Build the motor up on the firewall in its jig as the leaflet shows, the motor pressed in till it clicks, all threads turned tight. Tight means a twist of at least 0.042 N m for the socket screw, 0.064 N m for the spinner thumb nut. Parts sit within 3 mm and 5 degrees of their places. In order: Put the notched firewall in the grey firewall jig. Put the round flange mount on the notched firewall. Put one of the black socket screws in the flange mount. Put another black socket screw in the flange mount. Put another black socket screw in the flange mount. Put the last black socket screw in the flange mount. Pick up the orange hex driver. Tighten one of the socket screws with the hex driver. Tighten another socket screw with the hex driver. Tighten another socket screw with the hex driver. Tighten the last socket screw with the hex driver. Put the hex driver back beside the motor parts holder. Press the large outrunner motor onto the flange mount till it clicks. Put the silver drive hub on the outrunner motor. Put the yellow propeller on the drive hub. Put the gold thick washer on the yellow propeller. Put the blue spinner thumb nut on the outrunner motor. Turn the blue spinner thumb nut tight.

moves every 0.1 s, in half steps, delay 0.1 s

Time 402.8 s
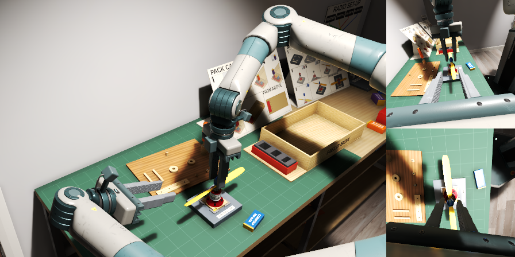C534 R526683446500600500547500412034e570584511 L490665416570537561566500425045e515645329

R502500501
R503500502500500500466
hold
hold
hold
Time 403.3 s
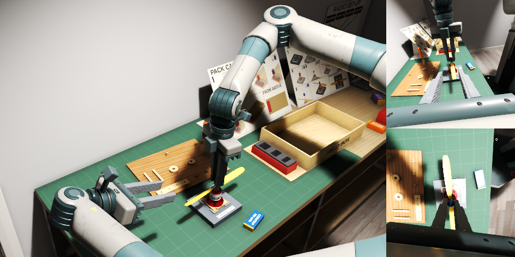C534 R526683446500600500547500412018e570584511 L490665416570537561566500425045e515645329

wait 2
R503500499500506500500
R503500499500544500500e496498495
R503500499500588500500
R503500499500624500500
R503500499500642500500
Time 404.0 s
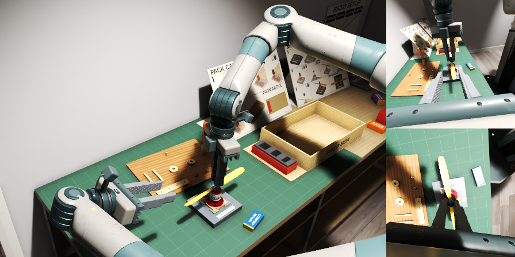C534 R526683446500600500515500401018e570584511 L490665416570537561566500425045e515645329

R502500501500648500500e498506499
R502500501500652500500
R502500501500652500500
R502500501500654500500e496502495
